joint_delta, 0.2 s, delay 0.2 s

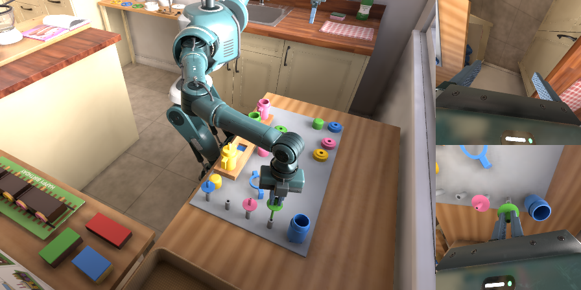R joints 93 71 -97 53 -87 87 -119, 452 -626 145, 1 0 -100, 98 19 1, 11. L joints -22 126 27 89 123 -92 15, 430 416 341, 0 0 -100, 0 100 0, 110. Torso joints 365. Base. Camera 441 -1120 791, -23 70 -68, 95 32 0

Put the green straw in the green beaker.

R543605530813476562709497 B500500500
